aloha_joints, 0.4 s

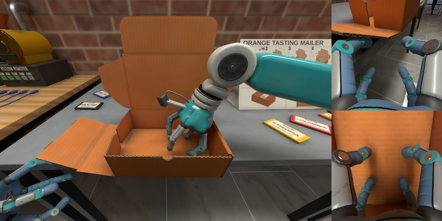R joints 48 30 -58 106 61 -80 120, 380 -39 805, 1 34 -94, 70 -67 -24, 65, tips 0 -39 123, 38 0 123, 0 39 123, -39 0 123. L joints -23 31 -7 104 122 -58 30, 282 230 783, 43 -90 -7, -62 -36 70, 64, tips 0 39 123, 38 0 123, 0 -38 123, -39 0 123. Torso joints 432. Base. Head 0 33. Camera 165 0 1045, 84 0 -54, 0 -100 0
[-0.404, 0.544, -0.115, 1.814, 2.125, -1.014, 0.525, 0.51, 0.000, 0.039, 0.123, 0.038, 0.000, 0.123, 0.000, -0.038, 0.123, -0.039, 0.000, 0.123, 0.836, 0.520, -1.012, 1.858, 1.059, -1.398, 2.088, 0.51, 0.000, -0.039, 0.123, 0.038, 0.000, 0.123, 0.000, 0.039, 0.123, -0.039, 0.000, 0.123, 0.432, 0.000, 0.000, 0.000, 0.001, 0.574]

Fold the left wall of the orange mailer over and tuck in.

[-0.300, 0.606, -0.157, 1.926, 2.117, -1.008, 0.692, 0.51, 0.000, 0.039, 0.124, 0.039, 0.000, 0.123, 0.000, -0.039, 0.123, -0.038, 0.000, 0.123, 0.819, 0.521, -1.019, 1.850, 1.048, -1.379, 2.079, 0.56, 0.000, -0.039, 0.123, 0.038, 0.000, 0.123, 0.000, 0.045, 0.125, -0.054, 0.000, 0.124, 0.432, 0.000, 0.000, 0.000, -0.001, 0.574]
